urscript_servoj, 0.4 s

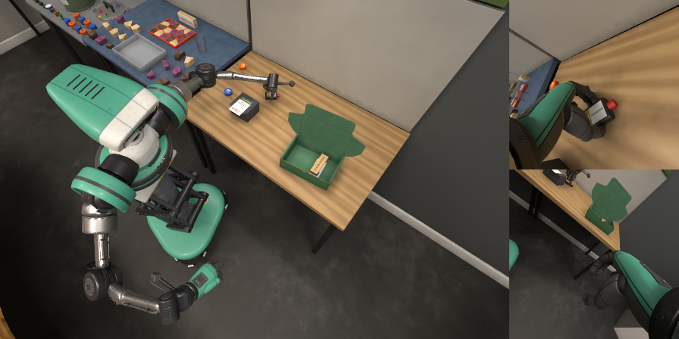R joints 36 56 -3 99 98 -91 -50, 487 -308 151, 6 14 -99, 34 93 15, 47, tips 15 16 125, 23 78 125, 6 78 125, -10 40 66, -21 39 60. L joints 12 75 -3 76 38 -95 94, 365 702 18, -9 -2 -100, 32 -95 -1, 48, tips 15 -13 125, 24 -75 125, 6 -76 125, -10 -40 66, -21 -39 60. Torso joints 207. Base. Camera 706 -351 1124, -20 44 -88, 93 35 -4
servoj([0.6255, 0.9777, -0.0518, 1.7215, 1.7144, -1.5796, -0.8779]) # right
rq_move(131) # right
set_thumb([0.015, 0.016, 0.125]) # right
set_index([0.023, 0.078, 0.125]) # right
set_middle([0.006, 0.078, 0.125]) # right
set_ring([-0.010, 0.040, 0.066]) # right
set_little([-0.021, 0.039, 0.060]) # right
servoj([0.2054, 1.3062, -0.0498, 1.3285, 0.6718, -1.6537, 1.6454]) # left
rq_move(129) # left
set_thumb([0.015, -0.013, 0.125]) # left
set_index([0.024, -0.075, 0.125]) # left
set_middle([0.006, -0.076, 0.125]) # left
set_ring([-0.010, -0.040, 0.066]) # left
set_little([-0.021, -0.039, 0.060]) # left
set_torso([0.207])
set_base([0.000, 0.000, 0.0000])

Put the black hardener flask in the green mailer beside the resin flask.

servoj([0.6233, 0.9784, -0.0498, 1.7214, 1.7155, -1.5795, -0.8792]) # right
rq_move(130) # right
set_ring([-0.010, 0.040, 0.065]) # right
servoj([0.1769, 1.3759, 0.0278, 1.3714, 0.7248, -1.7216, 1.6195]) # left
rq_move(173) # left
set_thumb([0.016, -0.031, 0.121]) # left
set_index([0.023, -0.068, 0.124]) # left
set_middle([0.006, -0.069, 0.123]) # left
set_ring([-0.010, -0.040, 0.061]) # left
set_little([-0.020, -0.040, 0.055]) # left
set_base([0.000, 0.000, 0.0001])
